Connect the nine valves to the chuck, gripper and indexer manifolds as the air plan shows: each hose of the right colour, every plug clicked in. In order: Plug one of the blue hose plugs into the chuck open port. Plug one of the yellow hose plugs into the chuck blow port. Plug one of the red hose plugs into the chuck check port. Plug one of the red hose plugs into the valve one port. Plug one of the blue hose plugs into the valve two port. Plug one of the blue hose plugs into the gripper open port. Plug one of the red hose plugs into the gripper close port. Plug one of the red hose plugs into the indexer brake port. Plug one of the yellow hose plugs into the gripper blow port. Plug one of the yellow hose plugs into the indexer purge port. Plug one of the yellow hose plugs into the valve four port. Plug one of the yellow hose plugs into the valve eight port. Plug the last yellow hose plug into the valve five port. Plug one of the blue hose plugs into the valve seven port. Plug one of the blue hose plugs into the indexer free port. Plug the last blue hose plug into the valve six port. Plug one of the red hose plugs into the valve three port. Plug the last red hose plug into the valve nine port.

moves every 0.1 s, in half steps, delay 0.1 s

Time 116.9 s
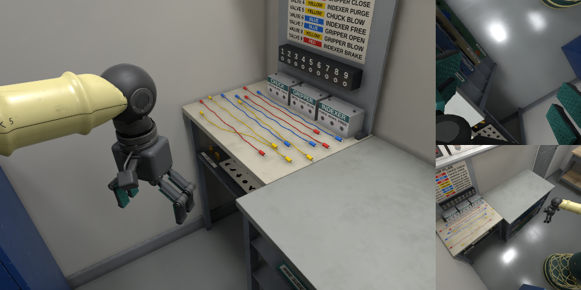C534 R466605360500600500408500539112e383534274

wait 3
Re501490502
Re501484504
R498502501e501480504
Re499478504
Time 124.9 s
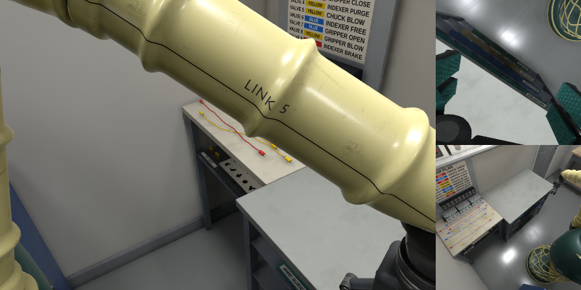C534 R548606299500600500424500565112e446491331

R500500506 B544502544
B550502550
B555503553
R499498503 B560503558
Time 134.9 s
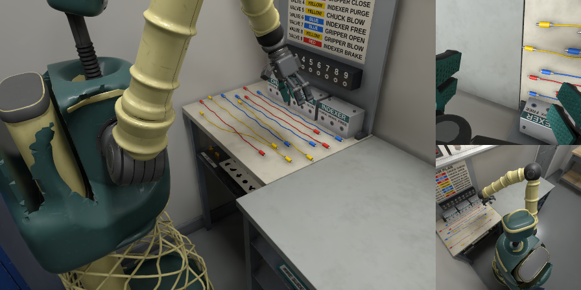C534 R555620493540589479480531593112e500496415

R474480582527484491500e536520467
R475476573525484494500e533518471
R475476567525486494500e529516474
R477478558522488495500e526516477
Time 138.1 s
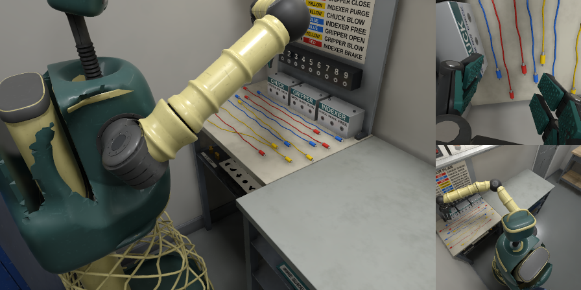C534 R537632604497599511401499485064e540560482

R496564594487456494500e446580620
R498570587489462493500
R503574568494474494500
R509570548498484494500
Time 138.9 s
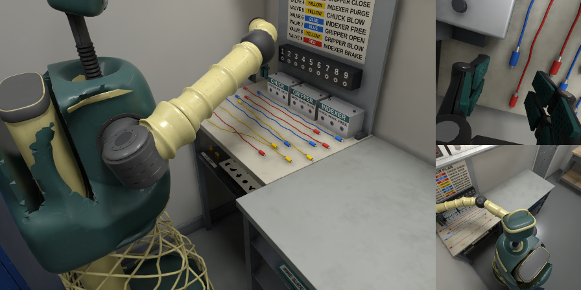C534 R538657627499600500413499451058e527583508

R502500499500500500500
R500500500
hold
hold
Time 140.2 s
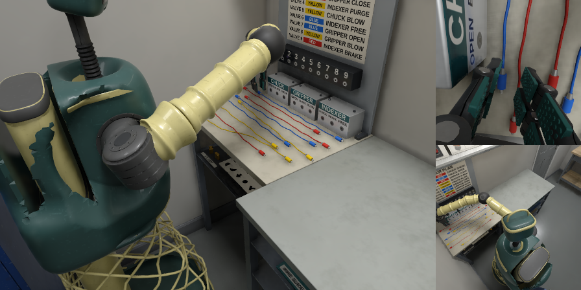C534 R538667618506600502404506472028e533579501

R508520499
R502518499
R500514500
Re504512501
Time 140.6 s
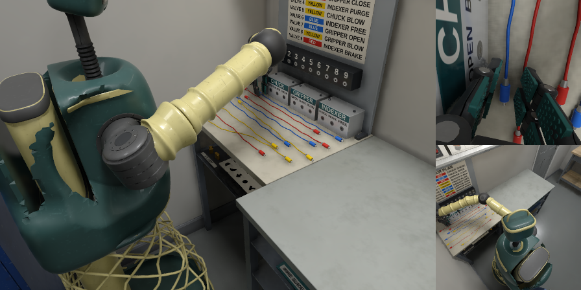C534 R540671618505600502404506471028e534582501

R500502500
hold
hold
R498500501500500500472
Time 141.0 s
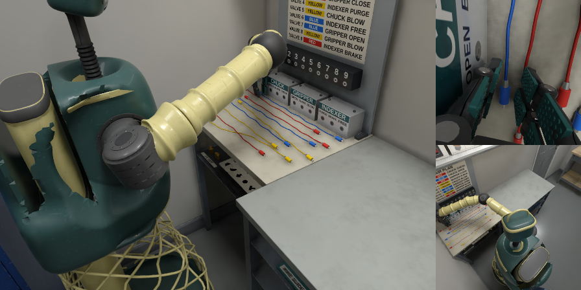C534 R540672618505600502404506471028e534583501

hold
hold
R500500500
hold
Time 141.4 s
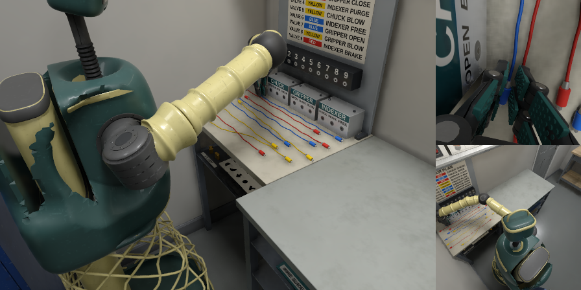C534 R539672618505600502404506471012e534583501

hold
R500486500500504500500
R499470498500512500500
R495460491498536501500
R493464483499562503500
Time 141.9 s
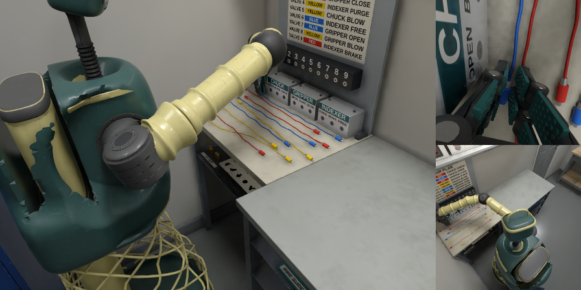C534 R539668617505600501402506479012e533579500

R491472478501576504500e500464485
R489482472501582504500e503468484
R488490470501582504500e501466483
R488494470501582504500e498462482
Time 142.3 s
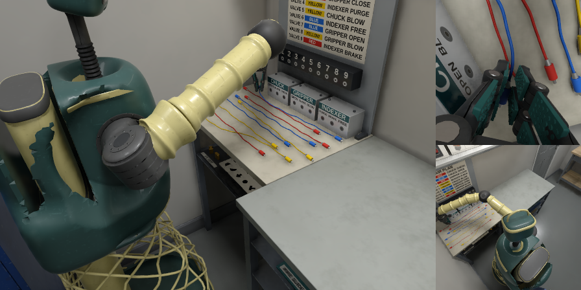C534 R538663613504600499404504528012e533572498

R488496468501582504500e498460480
R489496466501578504500e499460477
R489502466501560502500e501468479
R493506471501538502500
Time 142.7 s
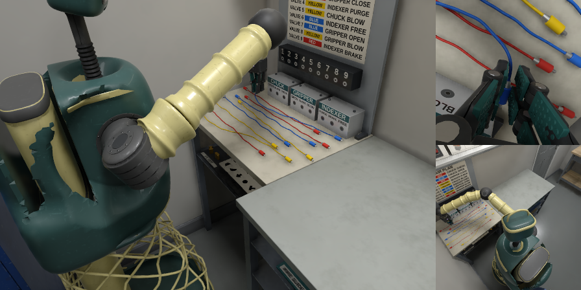C534 R535662605501600500441501581012e533562492

R497506484501518502500
R500500494500506500500
hold
hold
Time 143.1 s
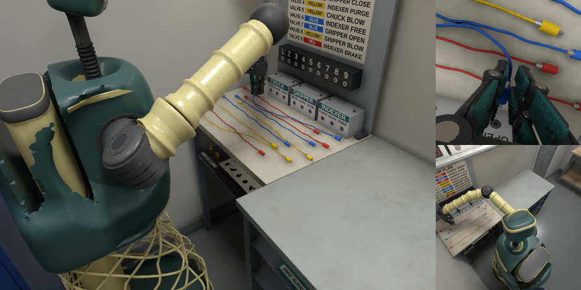C534 R534663602500600500452500588012e533560491

R511504509
R522508516500498500500
R525510519
R524506517
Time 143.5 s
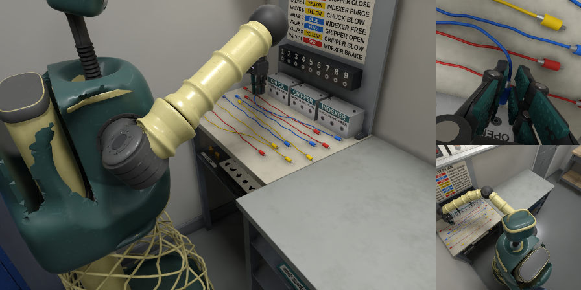C534 R537664604500600499451501587012e533564493

R519502513502500499500
R516500510
R513498508
R511500509
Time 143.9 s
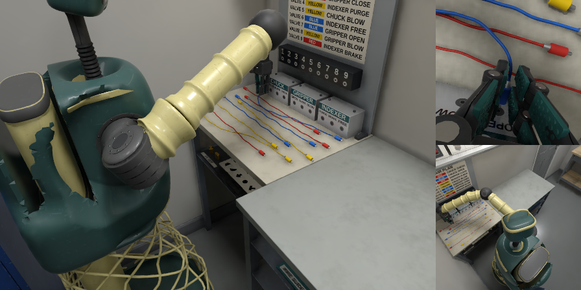C534 R541665607500600500451500587012e533566494

R513500508
R516500510e505514503
R516500512
R518502511
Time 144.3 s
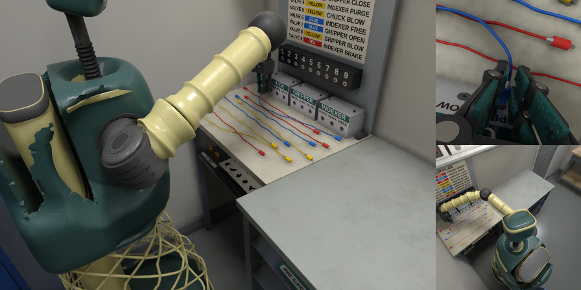C534 R543665608500600499451501587012e533568495

hold
hold
R503500503
R498500501
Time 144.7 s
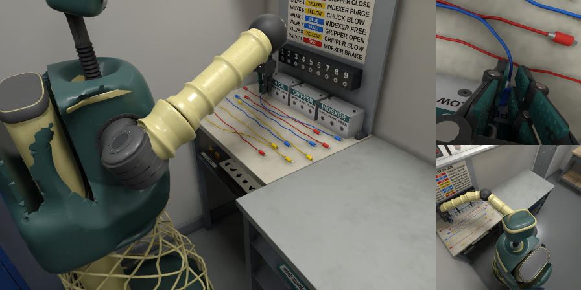C534 R544665608500600499451500587012e533569496

R496500499
hold
hold
R498500501500500500512
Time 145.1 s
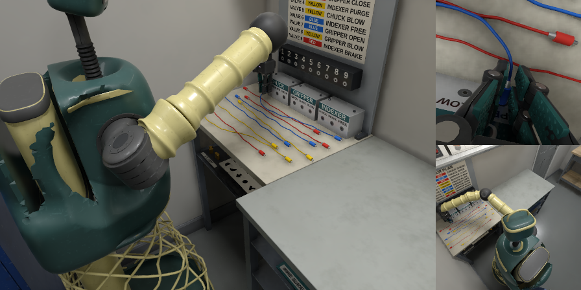C534 R544665608501600500451500587012e533568495

R501500502
hold
R500500500
hold
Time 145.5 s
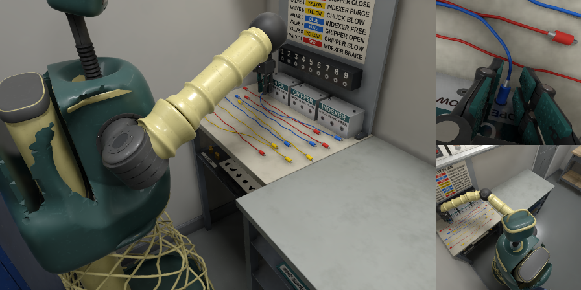C534 R544665609501600500451500587024e533568495

hold
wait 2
R500488500
R497474499500498500500
R492460496500486500500
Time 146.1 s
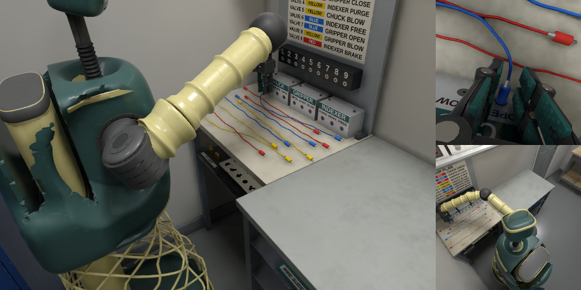C534 R544664609500600500451500587024e533567495

R483452493500472500500e505480482
R473452488500452500500e509480476
R460458481500434500510e511480475
R456468481498426501500e513486475
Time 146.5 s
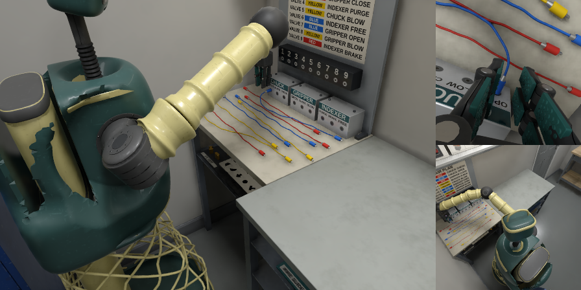C534 R541655607501600501434500575024e534563492

R456476481498426501514e512492479
R456486481498426501500e514498479
R453494479500426500509e515502482
R452502480500426500500e516506484
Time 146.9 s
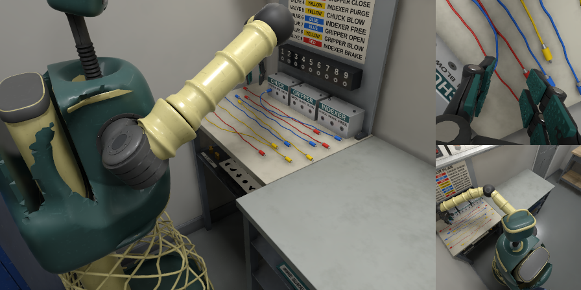C534 R531649603501600500404500528043e536560487

R453512477498426501506e517512486
R451524478498430501500e516518491
R452534480498440501500e513520496
R465532484498462501500
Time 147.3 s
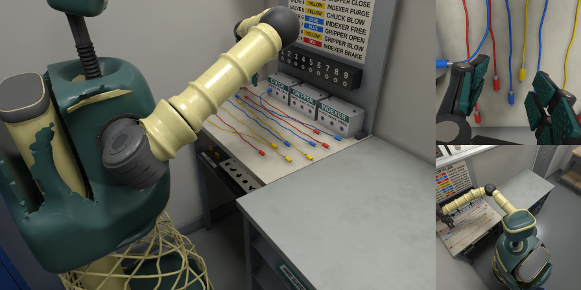C534 R519653597501600500405501469058e540563483

R478526490500484500500
R491516497501496502500
hold
hold
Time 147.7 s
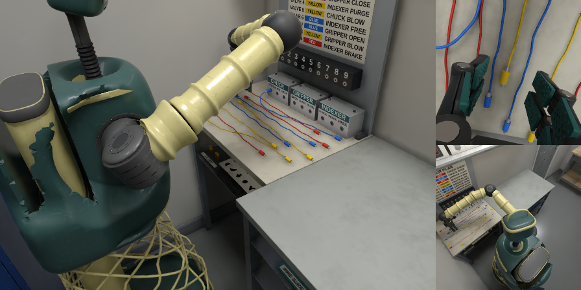C534 R515657596500600500410500457058e541565484

hold
R498512501500500500462
R498528501
R498544501e504524511
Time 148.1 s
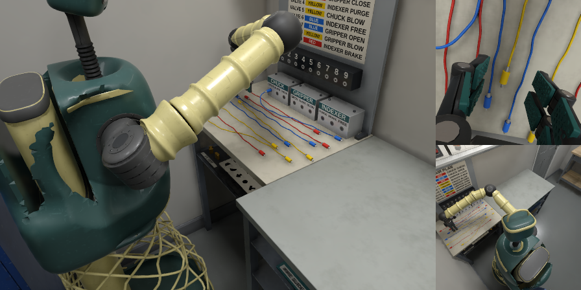C534 R515658596500600500410500457054e541565484

R498550501e504528513
R498546501e504526511
R498538501e503522510
R500528500
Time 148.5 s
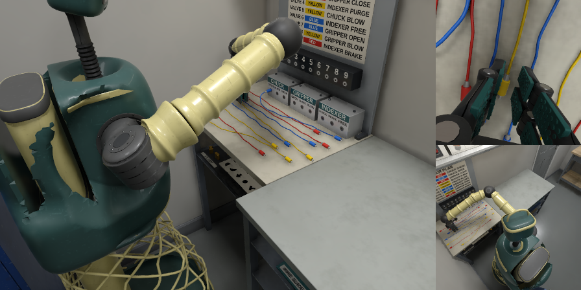C534 R515668596500600500410500457020e542570486

R500520500
R500512500
R500506500
R500502500
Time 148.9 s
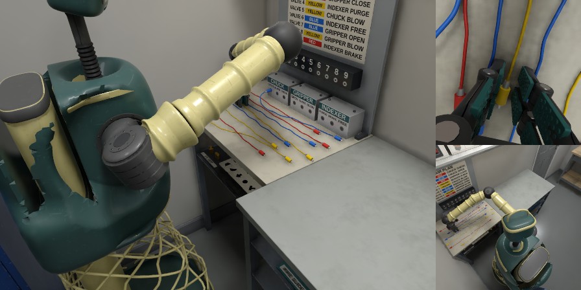C534 R515673596500600500410500457020e542573487

R500502500500500500480
hold
hold
hold
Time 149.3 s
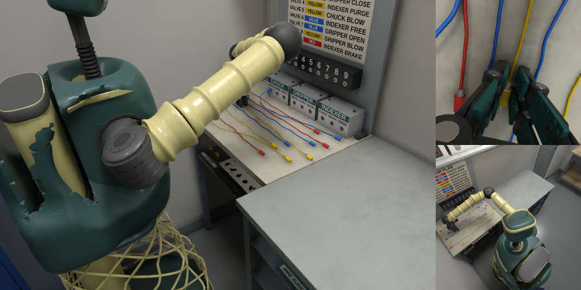C534 R515673596500600500410500457012e542573487

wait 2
R500490500
R502476499500506500500
R510462497500524500500
R520454496500542500500e496468487
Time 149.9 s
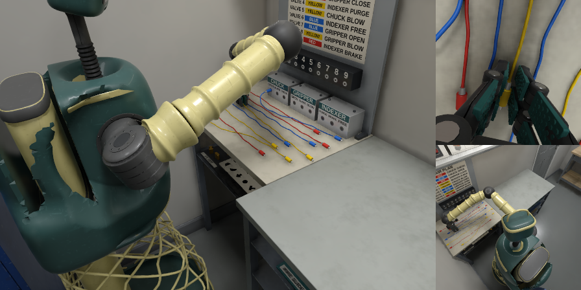C534 R515670596500600500408500461012e542569486

R530456495500558500500e495466485
R538464494500570500500e494468487
R541470495500574500500e492468488
R542478493500574500500e493472490
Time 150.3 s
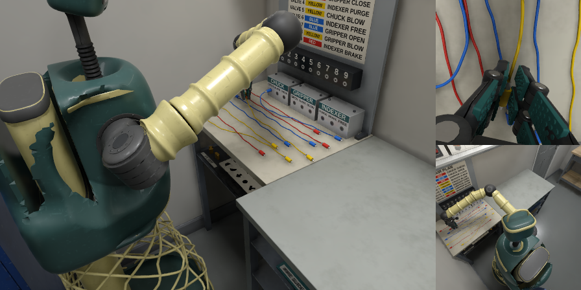C534 R521662595500600500400500499012e541564483

R544486492500574500500e493474492
R546494492500574500500e494480494
R548504493500574500500e493484498
R549514495499574498500e494492502
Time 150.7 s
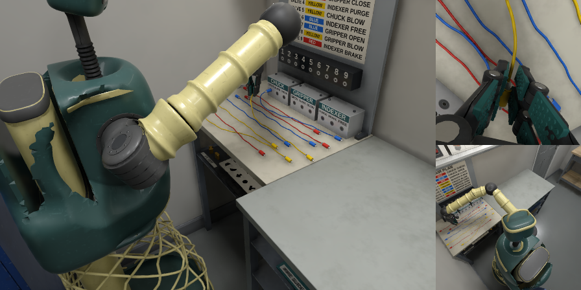C534 R531659593500600500415500552012e539559481

R547520495499564498500
R541524495500548500500
R531520498500528500500
R519516500
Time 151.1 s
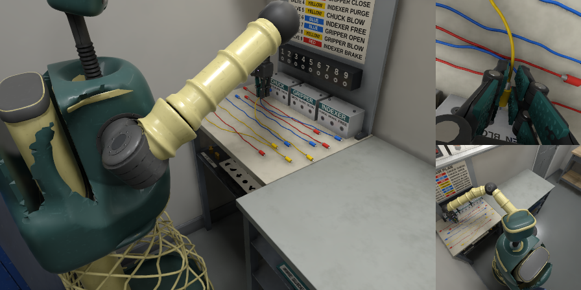C534 R542664592500600500450500586012e539559482

R509508501
hold
hold
hold
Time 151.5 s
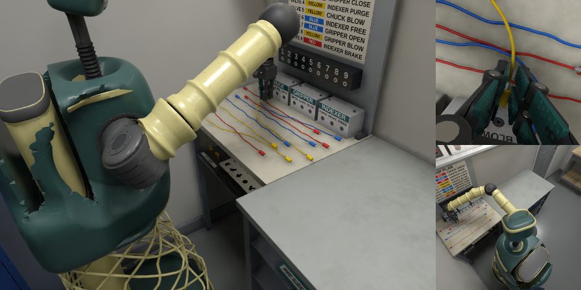C534 R543665592500600499451501587012e539559483

R507502510502500499500
R517502520
R519502519
R516500512
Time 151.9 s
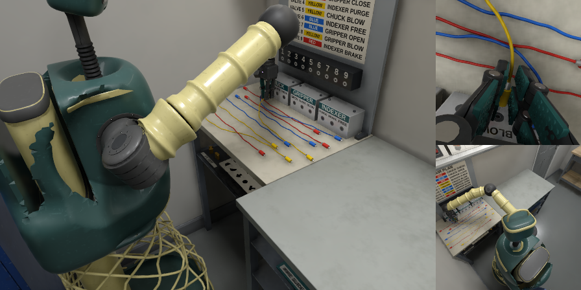C534 R546666595500600500451500587012e539562485

R513500508
R513498506e506514500
R513500506e506514500
R515500508
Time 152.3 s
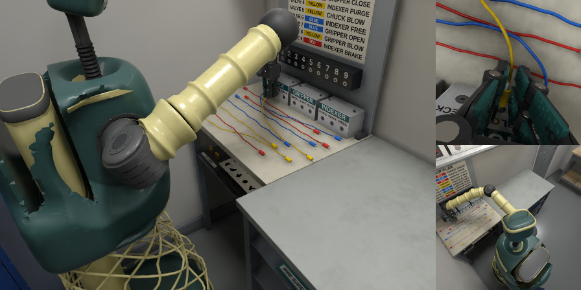C534 R549666597500600500451500587012e540564485

R516498510
R516498510
R516498510
hold
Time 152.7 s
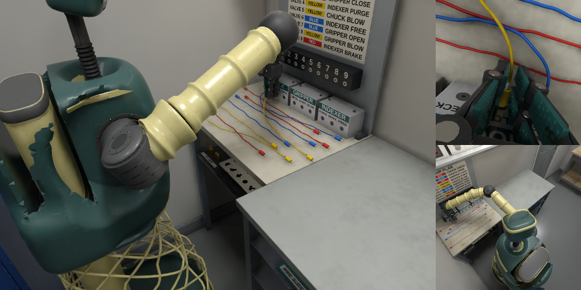C534 R550666597500600499451500587012e539565486

hold
R503498501
R497498499
R496498499
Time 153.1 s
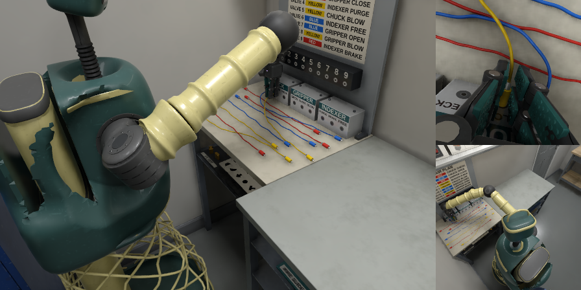C534 R550666598500600500451500587012e539565486

hold
hold
R498498501500500500512
R500498500
hold
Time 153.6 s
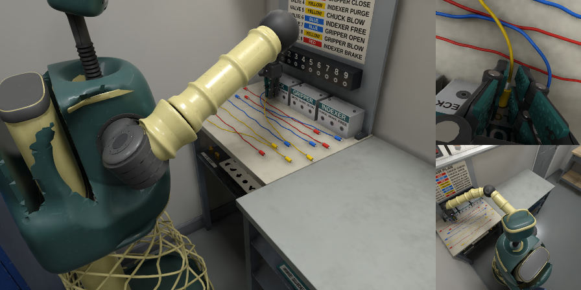C534 R550666598500600500451500587024e539564486

hold
hold
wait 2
R500486500
R498470501500498500500
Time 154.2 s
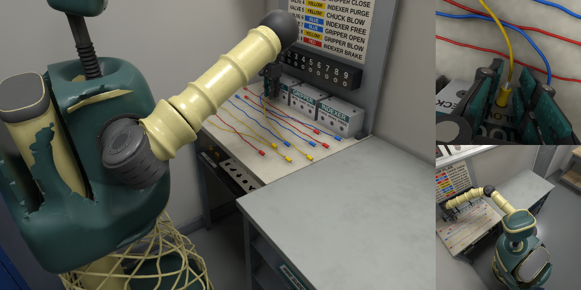C534 R550666598500600500451500587024e539564486

R487454500502492499500
R468448500500482500500e495474485
R439446499500464500500e492470488
R411450497500448500504e488466489
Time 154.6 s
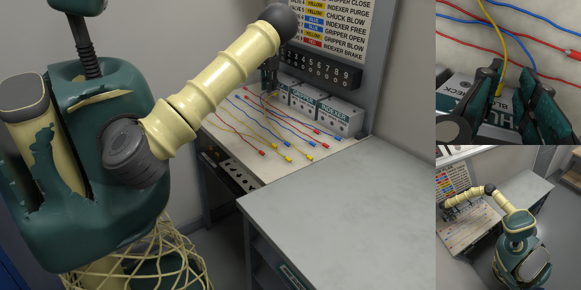C534 R546656597501600501443500582024e538560484

R390458498498434501500e486472496
R382468498498426501510e488482502
R382482500498422501500e490492507
R384492499500420500509e491500511
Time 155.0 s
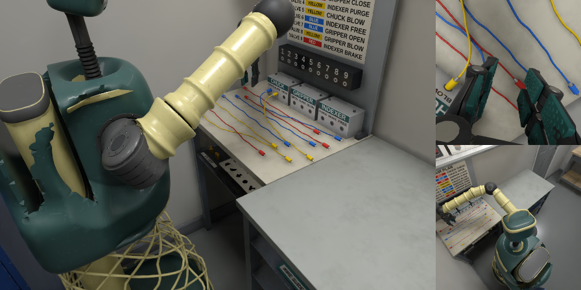C534 R519647597501600501407500537038e535553483

R382500500500418500500e491508518
R380506499498420501510e488514527
R380516501498426501500e484518535
R384526504498434501500e481522540
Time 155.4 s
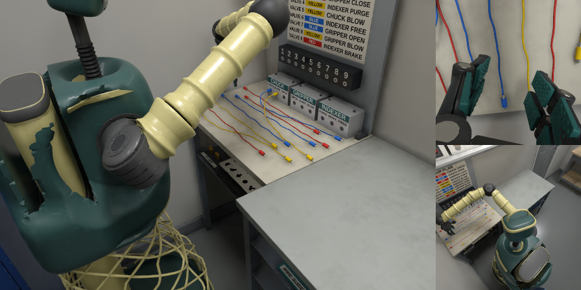C534 R497648597501600501401501485057e533554486

R395534506500450500500e478524543
R411536510501466502500
R439532511501482502500
R464526512
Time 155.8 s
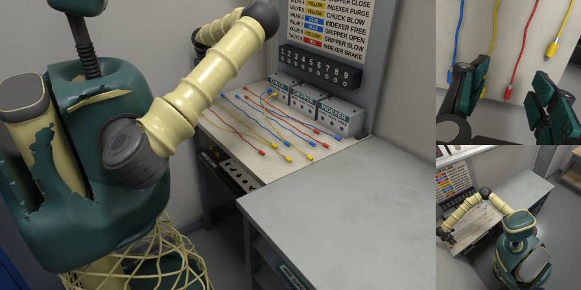C534 R475655598500600501412501453057e528558495

R483514507
hold
hold
hold
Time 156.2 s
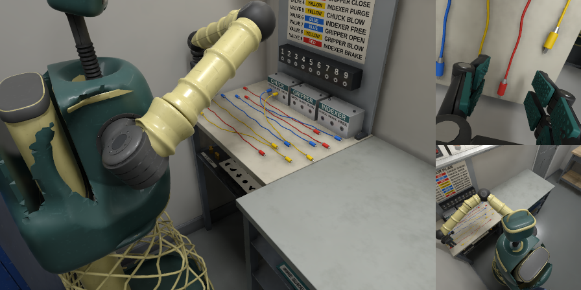C534 R472657600500600501412501452057e525560499

R496516508501500502467
R492532515
R492544515503500501500e501530516
R494546513503500503500
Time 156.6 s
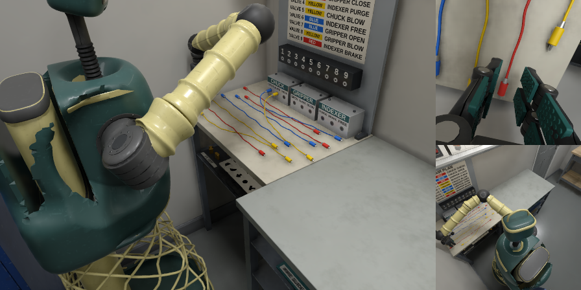C534 R471663602499600501412500452024e525564502

R494540513
R494532513
R492526509502500499500
R495522504
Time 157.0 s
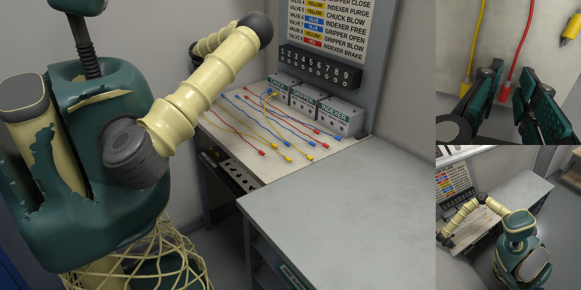C534 R470670604498600502412499452024e524568504

R500516500
R502510499e504510501
hold
R500504500500500500490
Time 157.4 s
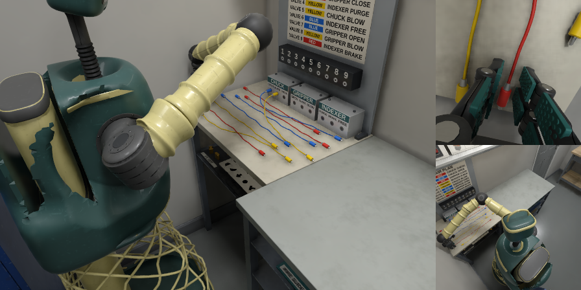C534 R470673604498600503412500452024e524570505

R500504500500500500490
R500504500500500500490
R500504500500500500487
hold
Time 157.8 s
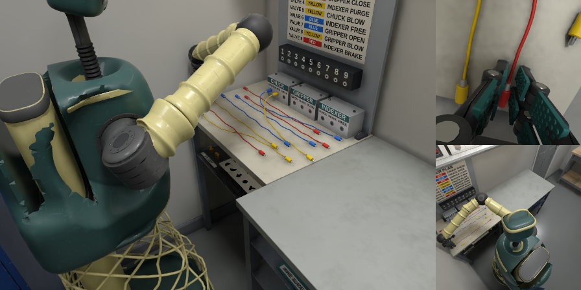C534 R470673604498600502412500452013e524570506

hold
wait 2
R500490500
R504476499500504500500
R519460494500512500500
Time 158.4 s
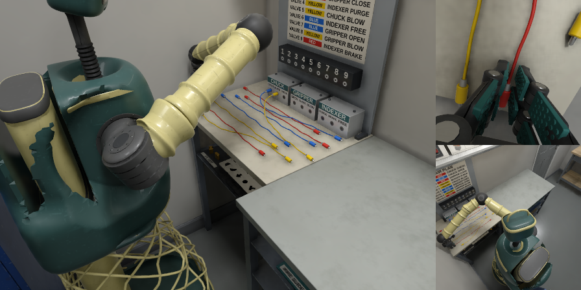C534 R470672605498600503412500452012e524569505

R536452486500520500500e517472469
R562452478500534500500e528468455
R585458471500548500500e531460446
R596464467500558500500e530458442
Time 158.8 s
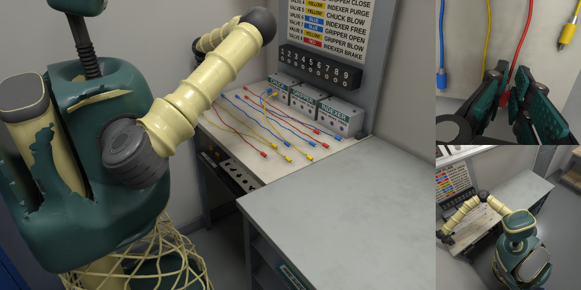C534 R477663602499600503406500467012e527563499

R600474464500566500500e526462443
R602482465500570500500e523466446
R604488464498572501500e520470450
R607494466500574500500e517474455
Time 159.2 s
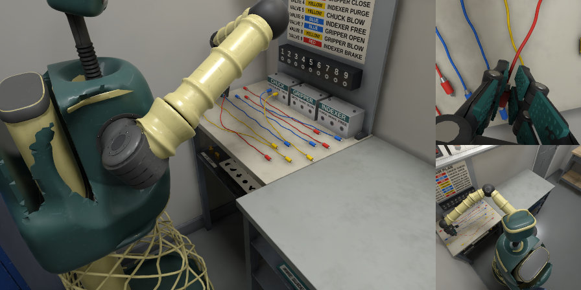C534 R499657594500600504401500514012e533555486

R605502466499572498500e514478460
R605508466499568498500e514484466
R603516467500564500500e516492470
R602522469500556500500e517502474
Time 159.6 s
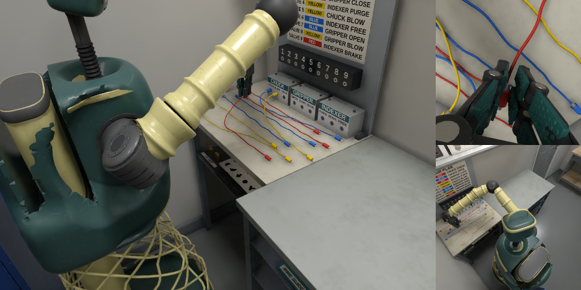C534 R525658586502600503426500568012e538550476

R597524475500548500500e519510479
R581524483499532498500e517516488
R564522490499516498500
R543516497
